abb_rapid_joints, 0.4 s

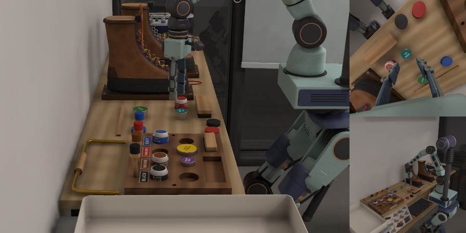R joints 8 26 24 110 -14 46 46, 478 88 97, 1 0 -100, 39 92 0, 58. Torso joints 330. Base. Camera 536 1825 687, -3 -93 -37, -100 3 1
MoveAbsJ [8.1,26.3,23.5,109.9,-14.2,46.2,46.2], vmax, fine, tool0;
g_MoveTo 57.8;
Set_torso [329.6];
Set_base [0.0,0.0,0.0];

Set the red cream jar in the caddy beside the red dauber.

MoveAbsJ [15.9,24.4,21.8,114.8,-13.4,43.0,37.1], vmax, fine, tool0;
Set_base [0.0,0.2,0.0];
